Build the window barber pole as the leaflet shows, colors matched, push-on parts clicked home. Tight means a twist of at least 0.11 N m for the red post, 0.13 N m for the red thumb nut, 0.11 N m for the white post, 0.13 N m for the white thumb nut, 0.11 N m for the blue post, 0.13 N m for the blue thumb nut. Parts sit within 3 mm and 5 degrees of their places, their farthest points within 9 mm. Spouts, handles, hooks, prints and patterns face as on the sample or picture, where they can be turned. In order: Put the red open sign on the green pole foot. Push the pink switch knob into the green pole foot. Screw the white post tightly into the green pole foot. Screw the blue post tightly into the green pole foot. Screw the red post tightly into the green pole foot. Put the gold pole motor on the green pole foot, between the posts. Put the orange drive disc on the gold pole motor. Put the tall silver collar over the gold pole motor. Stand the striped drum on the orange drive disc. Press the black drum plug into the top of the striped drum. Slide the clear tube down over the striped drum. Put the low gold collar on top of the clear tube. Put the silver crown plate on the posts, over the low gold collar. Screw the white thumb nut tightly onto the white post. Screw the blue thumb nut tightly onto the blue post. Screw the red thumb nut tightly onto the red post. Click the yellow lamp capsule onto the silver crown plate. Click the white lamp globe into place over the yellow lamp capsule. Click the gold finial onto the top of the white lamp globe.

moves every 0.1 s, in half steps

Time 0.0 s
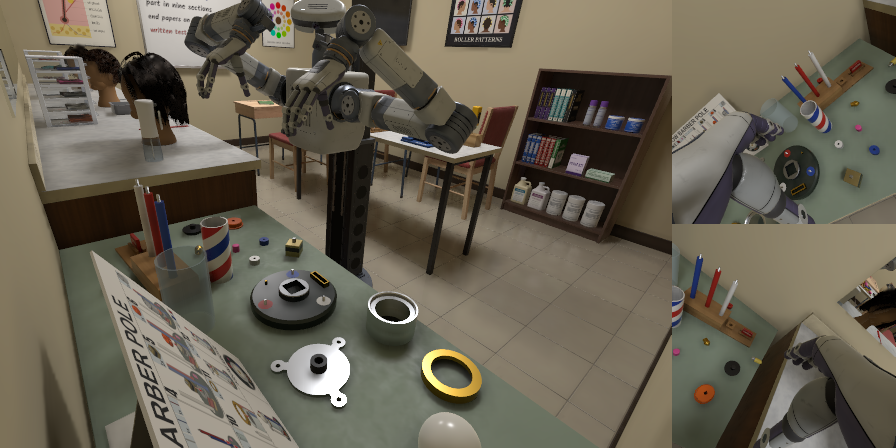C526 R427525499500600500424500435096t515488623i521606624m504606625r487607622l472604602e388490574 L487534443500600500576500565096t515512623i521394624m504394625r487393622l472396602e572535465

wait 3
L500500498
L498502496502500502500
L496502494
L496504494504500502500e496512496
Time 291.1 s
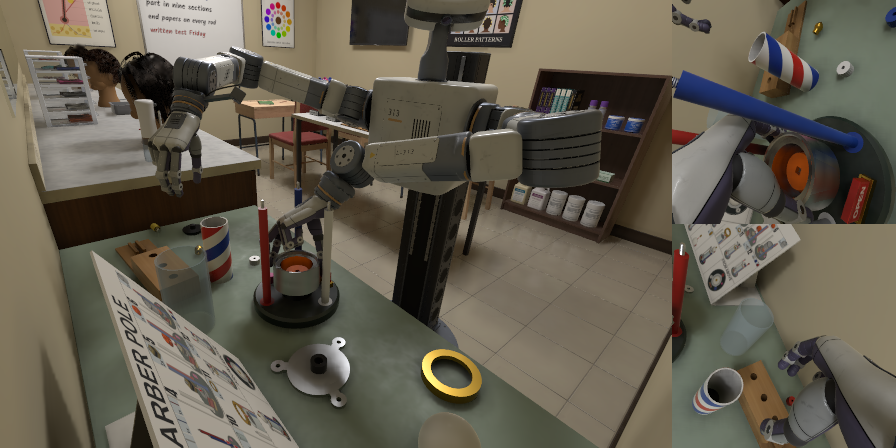C526 R427561417499600500481500402062t515508624i524585626m506585625r490540566l479540559e434510524 L486592398500596473600499499089t515504625i524400626m506402625r490458556l478459551e578524367

Le504502498
Lt498484501i498506501m502511500r500499500
hold
hold
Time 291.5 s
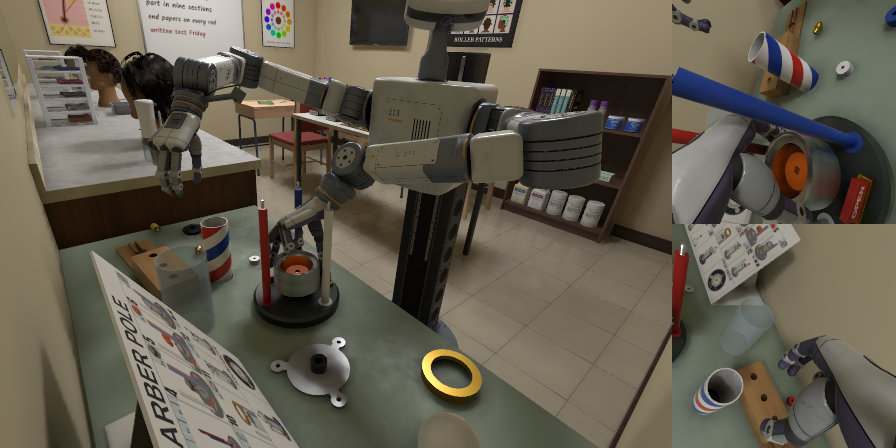C526 R427561417499600500481500402062t515508624i524585626m506585625r490540566l479540559e434510523 L486593398500596473600500499088t514504625i524401626m507401625r490457556l478459551e578524367

L500504500506500500500
L502508500510500500500t500485502m500511500
L502516500
L500520500
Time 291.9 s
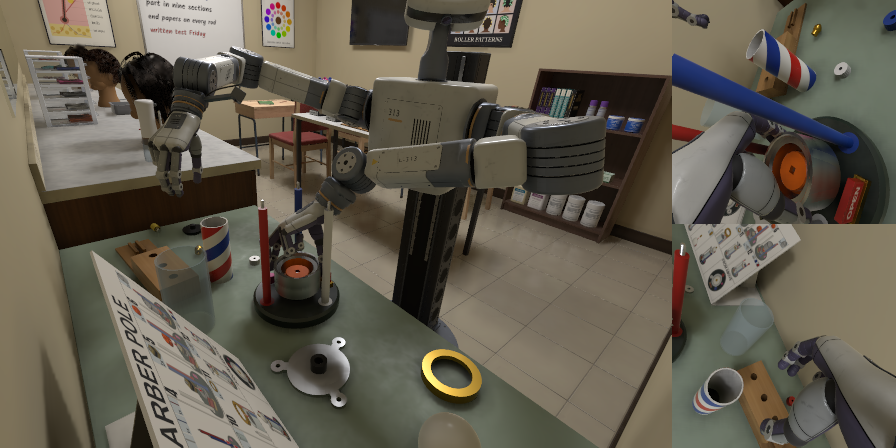C526 R427561417499600500481500402062t515508624i524585626m506585625r490540566l479540559e434510523 L486595398500597477600500499088t514504625i523401626m507402625r490457556l478459551e579526366

L500522502
L500520502
Lt501484502i499504501
hold
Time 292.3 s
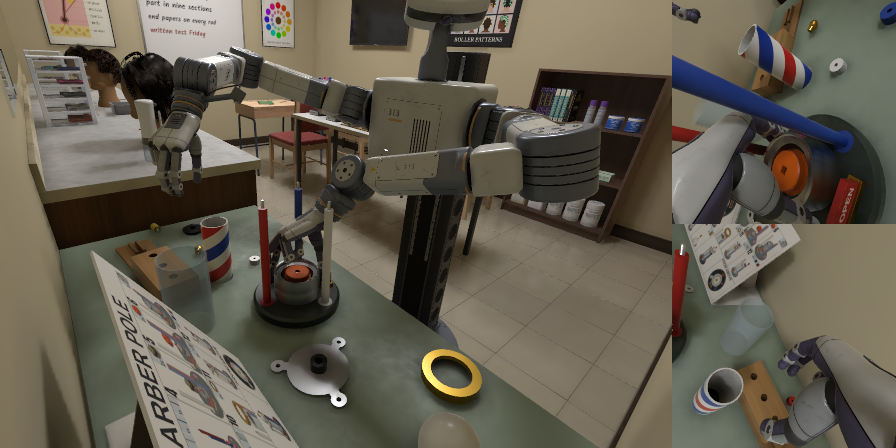C526 R427561417499600500481500402062t515508624i524585626m506585625r490540566l479540559e434510524 L486598398499597477600500499088t514504625i523400626m507402625r490457556l478459551e578528366

hold
hold
Rt500497500i500503500m500504500 L502500498t500492501i499502500m500506500
L502498498500502500500t499500500i500501500m500500501
Rm500503500 L502498500t500502500i500498500m500498500
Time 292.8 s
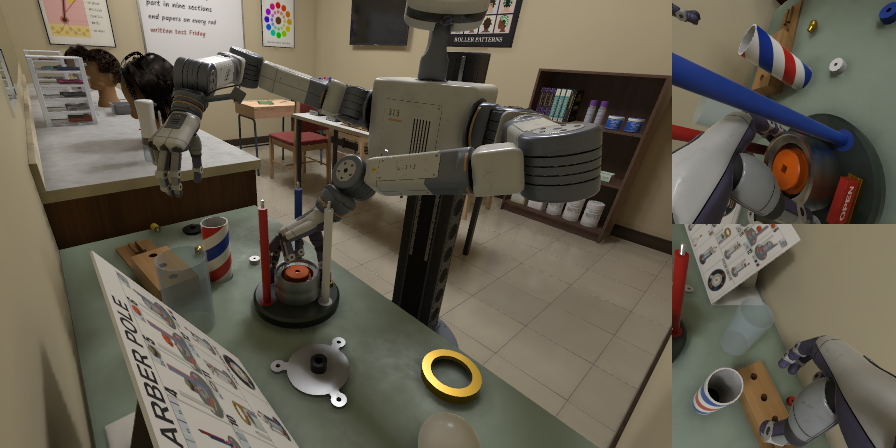C526 R427561417499600500481500402067t515506624i524588626m506588625r490540566l479540559e434510524 L486598398499597477600500498090t515505625i524400626m506400626r490457556l478459551e579528366

L502494500t500504499i500496499m500496500
L500478500t500506499i500496499m500493500r500501502l500501501
L500454500i500497499m500494500r500501504l501502505
L500428500l501502505e506452504
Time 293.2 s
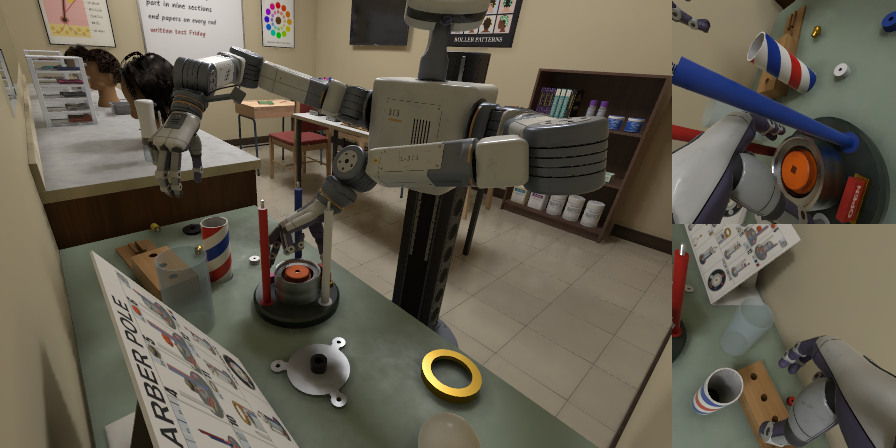C526 R427561417499600500481500402068t515506624i524588626m506588625r490540566l479540559e434510523 L486594398499597477600500498096t515510623i524395625m506394626r490458558l478460552e580526366

L500414500m500500499r500501506l501502504e508442506
L500406500i500499500l500500504
R502500500 L500404500r500501504
R508504498502506500500 L500404500r500500502l500500503
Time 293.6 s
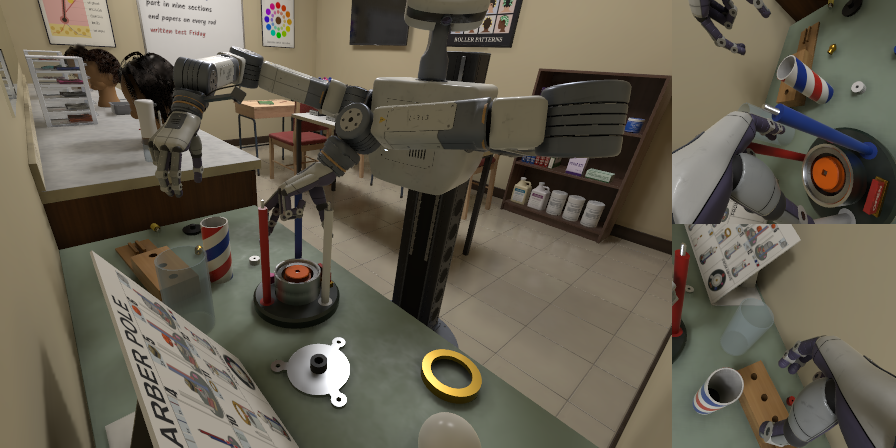C526 R427561417499600500481500402068t515506624i524588626m506588625r490540566l479540559e434510524 L486576398499597477600500498096t515512623i524394624m506394625r490459564l478461558e582514367

R514508496500516500500 L498404500r500500502
R524512495500526500500 L500406500e510450512
R532514495500534500500 L500404498e510450514
R538518493500538500500e511470478 L502400496502498500500e512454514
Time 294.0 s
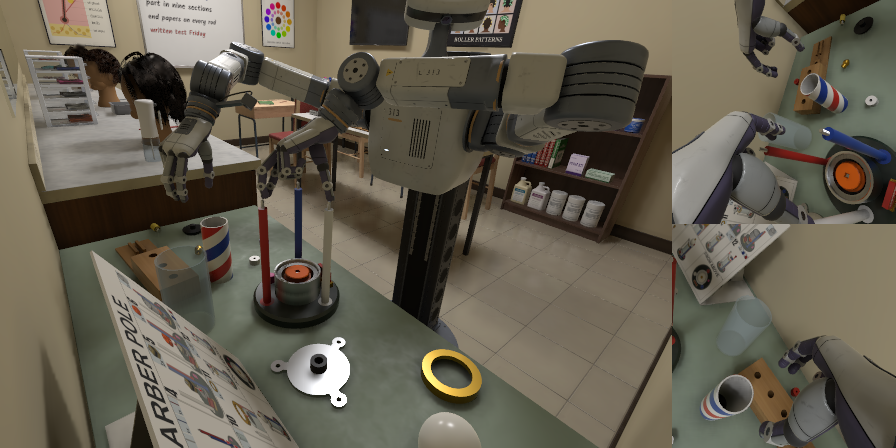C526 R432564416500600500463500407068t515506624i524588626m506588625r490540566l479540559e434507522 L486554398499597477600500498096t515512623i524395625m506394625r490459566l478461560e585505370

R538520493500538500500 L510408490506496500500e518466510
R534518493500536500500 L539452471508496500500e548492495
R530520493500532500500 L567504450508494500500e581520482
R522526495500522500500 L584542440508494500500
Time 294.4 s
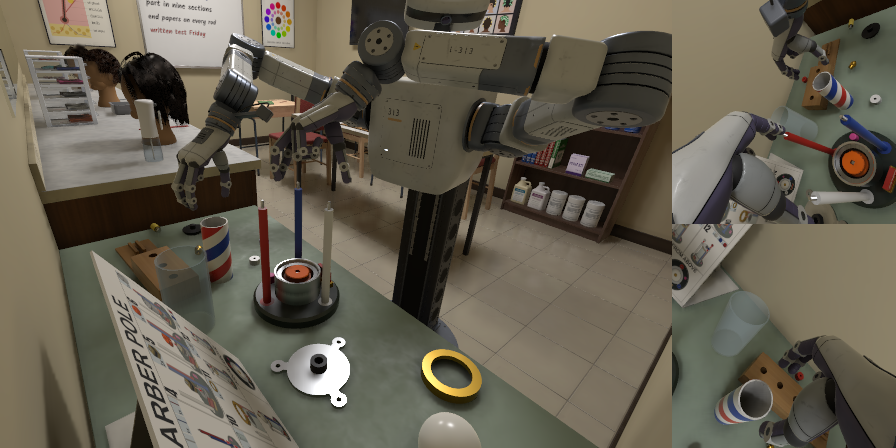C526 R438567415500600500444500417068t515506624i524588626m506588625r490540566l479540559e436502516 L493545393500598481600501501096t515512623i524395625m506394625r490459566l478461560e594502369

R514528496500514500500 L584556440508494500500
R504520500 L580560442508494500500
L578560444508494498500
L580558444508494498500e594544507
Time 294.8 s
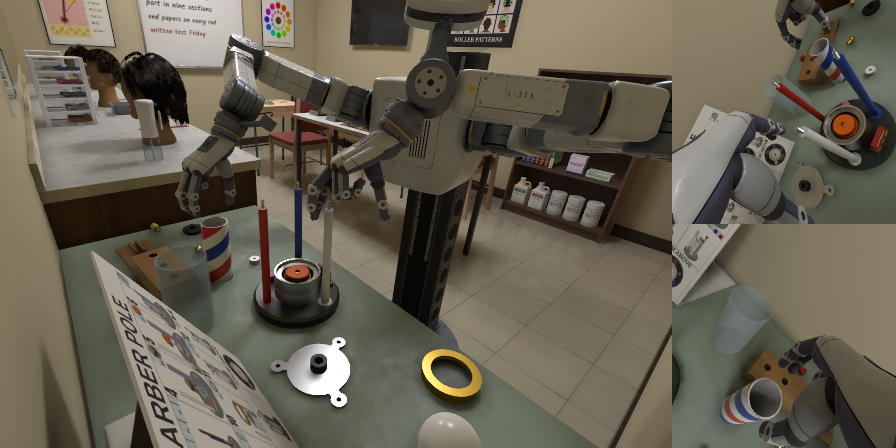C526 R440571415500600500439500421068t515506624i524588626m506588625r490540566l479540559e436503514 L512559380500599488600500506096t515512623i524395625m506394625r490459566l478461560e614513367

L582560442506494500500e592540515
L582558442506494500500
L582558444508494500500
L582560442508494500500
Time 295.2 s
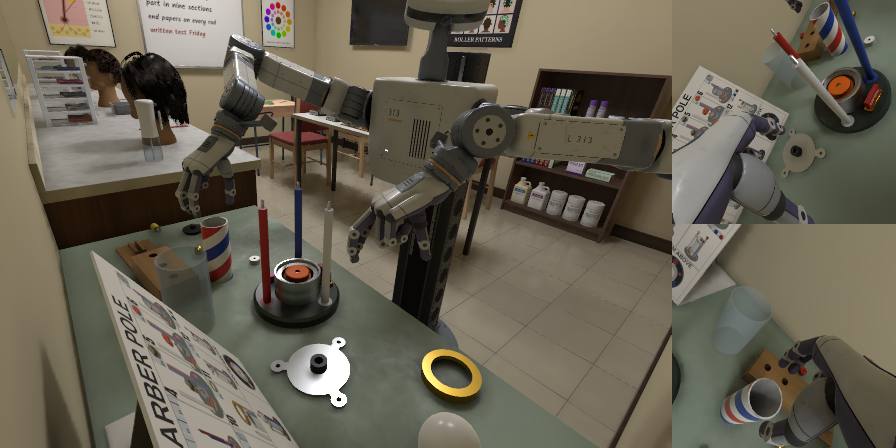C526 R440571415500600500439500421068t515506624i524588626m506588625r490540566l479540559e436503514 L528571368500600493600501510096t515512623i524395625m506394625r490459566l478461560e633522370

L582560442506494500500
L580558442506494500500
L580558444508494500500
L573554448508496498500
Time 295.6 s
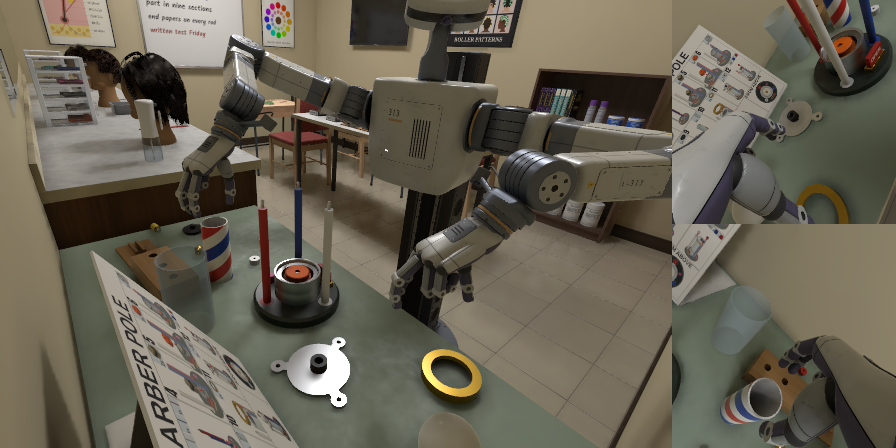C526 R440571415500600500439500421068t515506624i524588626m506588625r490540566l479540559e436503514 L545583357500600498599500514096t515512623i524395625m506394625r490459566l478461560e647529377

L567548452506496498500
L551536463504496500500
L535526477
L516512488
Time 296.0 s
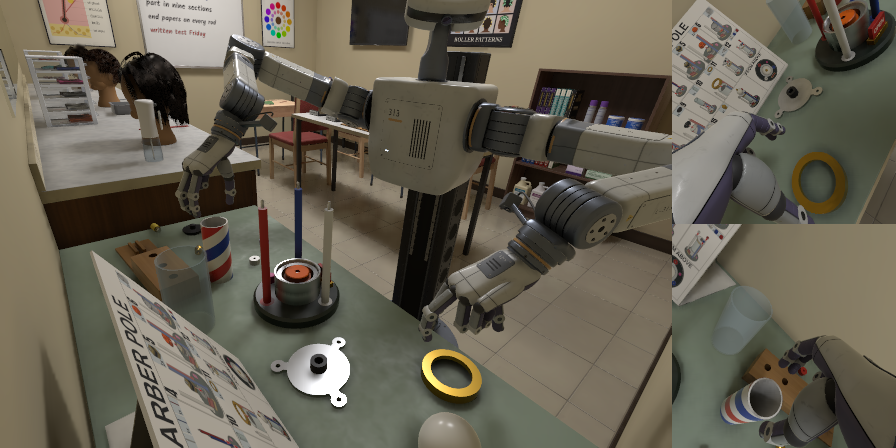C526 R440571415500600500439500421068t515506624i524588626m506588625r490540566l479540559e436503514 L554590351500600501599500516096t515512623i524395625m506394625r490459566l478461560e654532382

hold
hold
hold
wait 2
R500516500
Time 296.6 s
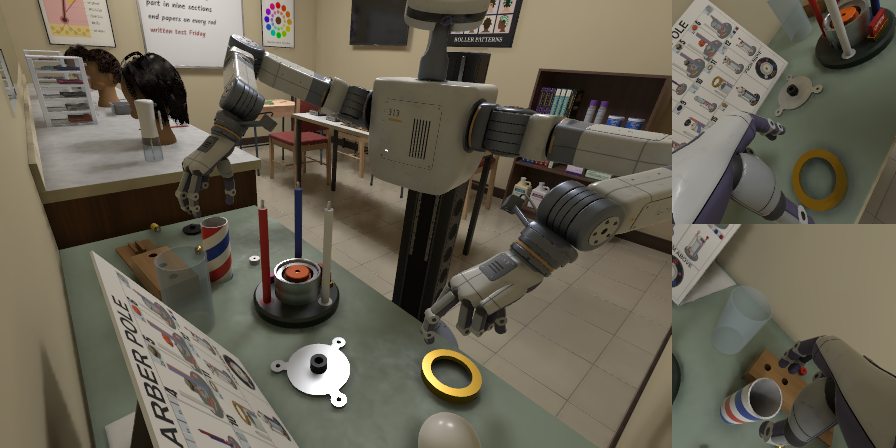C526 R440571415500600500439500421068t515506624i524588626m506588625r490540566l479540559e436503514 L554590350500600500599500516096t515512623i524395625m506394625r490459566l478461560e654532382

R500534498
R500546500
R500546500
R500540500
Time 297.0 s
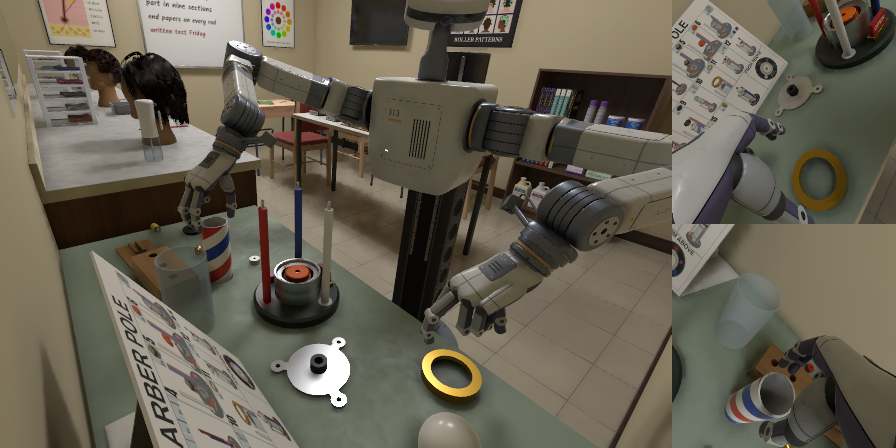C526 R440580415500600500439500421068t515506624i524588626m506588625r490540566l479540559e435507512 L554590350500600500599500516096t515512623i524395625m506394625r490459566l478461560e654532382

R500532500
R500518500
hold
R500500500
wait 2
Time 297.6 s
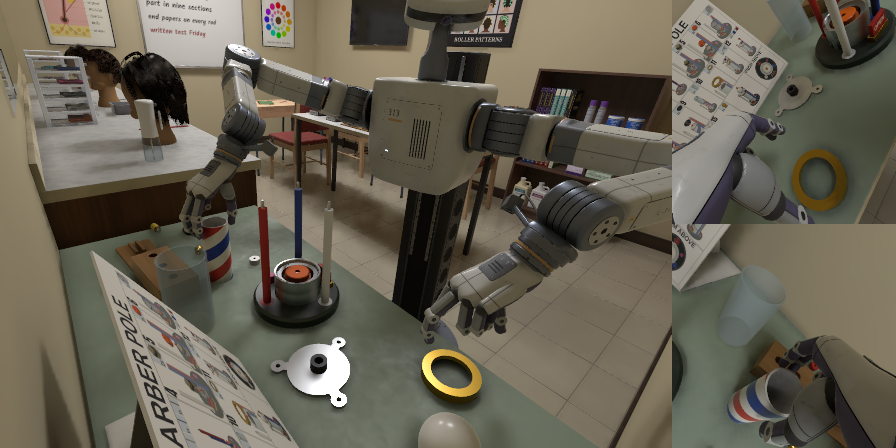C526 R440583415500600500439500421068t515506624i524588626m506588625r490540566l479540559e434509511 L554590350500600500599500516096t515512623i524395625m506394625r490459566l478461560e654532382

hold
Rt500505500i500496500m500495500
hold
Rt500505500m500495500
Rt500504500i500496500m500495500
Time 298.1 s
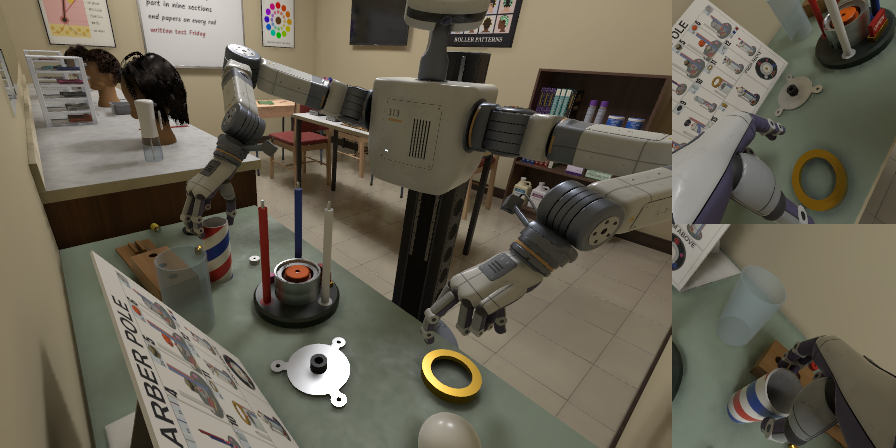C526 R440583415500600500439500421058t515510624i524584626m506583625r490540566l479540559e434509511 L554590350500600500599500516096t515512623i524395625m506394625r490459566l478461560e654532382

Rt500504500i500496500m500495500
Rt500504500i500496500m500495500
Rt500504500i500495500m500495500
Rt500499500i500495500m500500499
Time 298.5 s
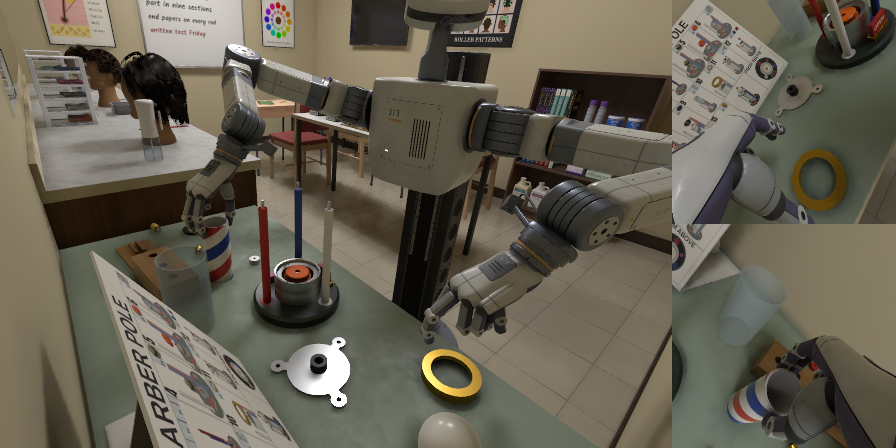C526 R440583415500600500439500421051t515513625i524579626m506579626r490540566l479540559e435509511 L554590350500600500599500516096t515512623i524395625m506394625r490459566l478461560e654532382

Ri500495500m500501500
Rt500503500i500499500m500498500
Rt500509499i499498499m500495499r500500498l500500499
Rt501514499i499497499m500493499r500500497l500500497
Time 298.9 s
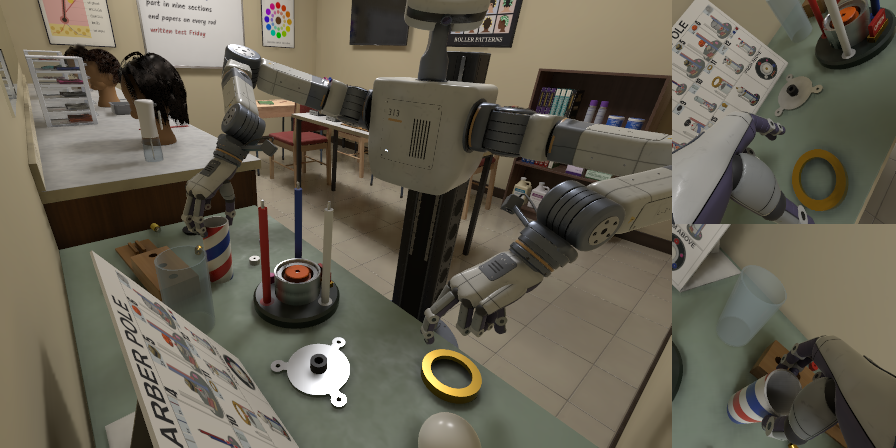C526 R440583415500600500439500421050t515513624i524578625m506578625r490540565l479540559e435509511 L554590350500600500599500516096t515512623i524395625m506394625r490459566l478461560e654532382

Ri499495499l501500497
Rt501513499i500494500r500500497
Rm500493499r500500497l501501498
Rl500500498
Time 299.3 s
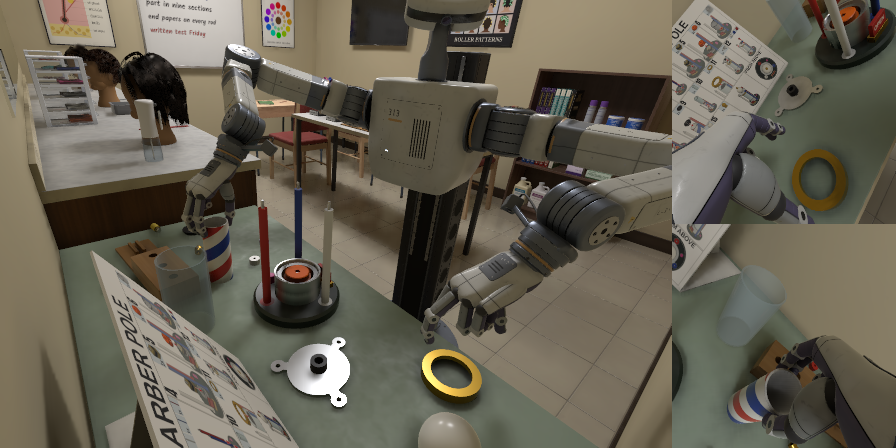C526 R440583415500600500439500421049t515514625i524578626m507578626r490540561l479540555e434509511 L554590350500600500599500516096t515512623i524395625m506394625r490459566l478461560e654532382

Ri499494499r500500497l500500498
Rl500500498
R500492500
R500474500r500501497l500501498e504484504
R508456496500494500500e508472506
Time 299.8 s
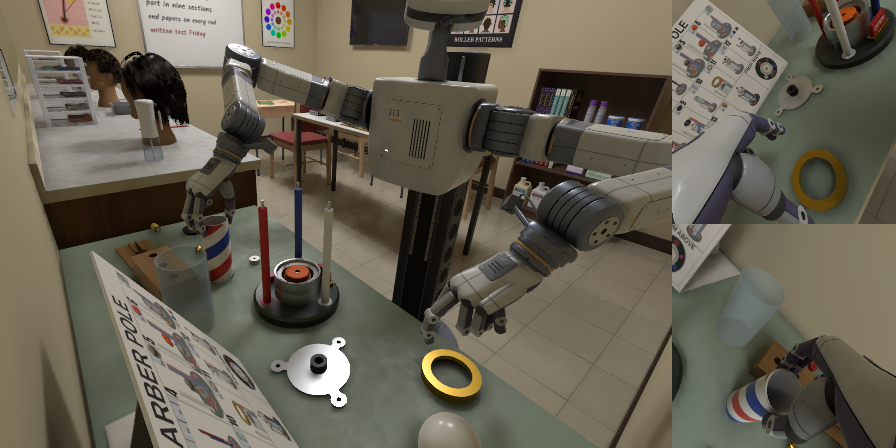C526 R440582415500600500439500421049t515514625i524578625m506578626r490540559l479540553e435508512 L554590350500600500599500516096t515512623i524395625m506394625r490459566l478461560e654532382

R522442491500484500500
R538438485500474500500
R549434481500466500500r500501499l500501499
R553434481500462500500
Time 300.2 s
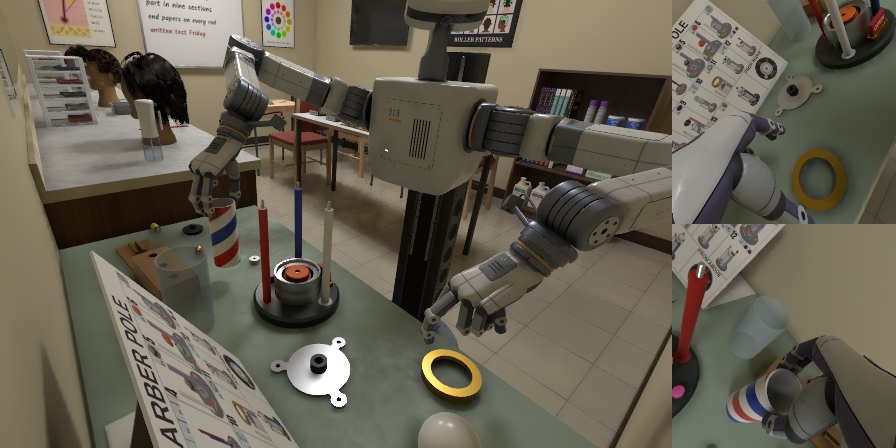C526 R446569412500600500452500412049t515514625i524578625m506578626r490541557l478541551e436503513 L554590350500600500599500516096t515512623i524395625m506394625r490459566l478461560e654532382

R555434480500460500500
R555434480500460500500r499502499e510476490
R555434478500460500500e510478486
R555434478500460498500e510482484
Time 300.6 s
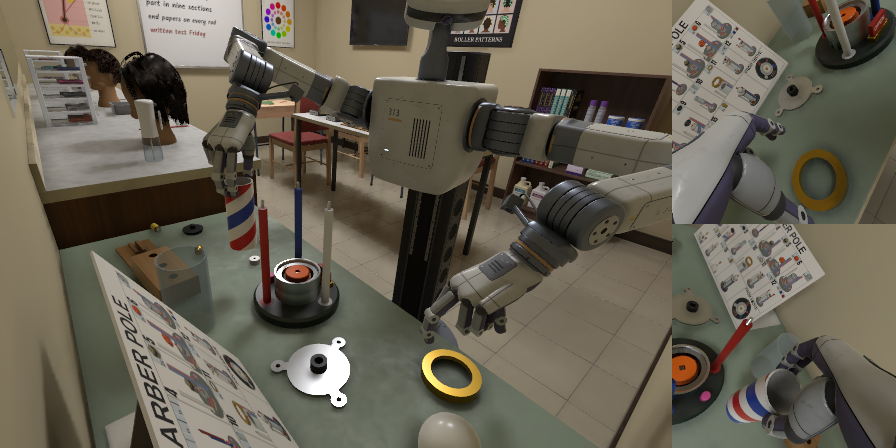C526 R457556408499600500479500402049t515514625i524578625m506578626r490543556l478542551e438498511 L554589350500600500599500516096t515512623i524395625m506394625r490459566l478461560e654532382

R555436480500460498500
R555434480500462500500
R555434480500462500500
R555436480500460500500
